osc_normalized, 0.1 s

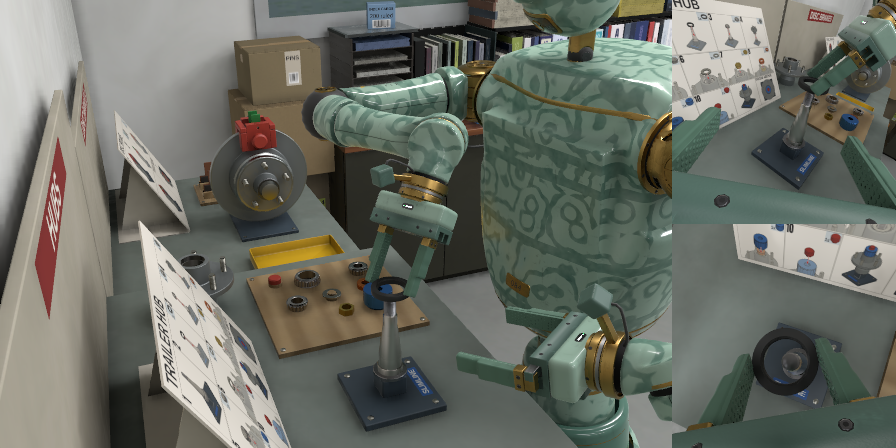R 442 60 192, 50 23 -83, 40 -92 -1, 56. L 417 253 203, 40 -90 -18, -92 -40 0, 110. Base. Camera 862 765 664, -39 -82 -42, -90 44 -4

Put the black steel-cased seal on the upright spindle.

[0.005, -0.011, -0.102, 0.000, 0.000, 0.000, 0.07, 0.000, 0.000, 0.000, 0.000, 0.000, 0.000, -1.00, 0.000, 0.000, 0.000]
